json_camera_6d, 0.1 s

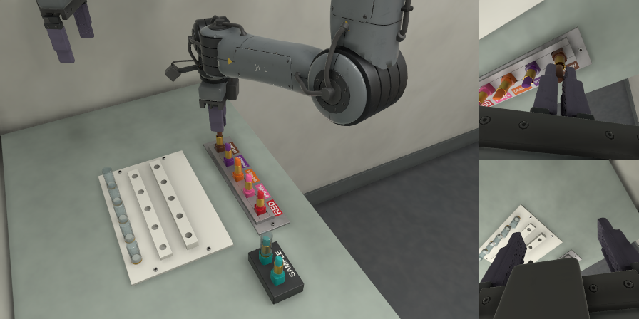R -334 -237 849, 1 73 69, 11 -68 72, 94. L -48 -81 928, 1 73 68, 21 -67 71, 11. Base. Camera 668, -1 -73 -69
{"right": {"position": [-0.334, -0.237, 0.849], "rotation": [-0.994, -0.067, 0.091, 0.112, -0.682, 0.723], "gripper": 0.094}, "left": {"position": [-0.048, -0.081, 0.928], "rotation": [-0.978, -0.133, 0.160, 0.208, -0.669, 0.713], "gripper": 0.011}, "base": [0.000, 0.000, 0.000]}

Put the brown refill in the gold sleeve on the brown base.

{"right": {"position": [-0.334, -0.237, 0.849], "rotation": [-0.994, -0.067, 0.091, 0.112, -0.682, 0.723], "gripper": 0.094}, "left": {"position": [-0.048, -0.073, 0.936], "rotation": [-0.978, -0.134, 0.160, 0.208, -0.670, 0.713], "gripper": 0.010}, "base": [0.000, 0.000, 0.000]}
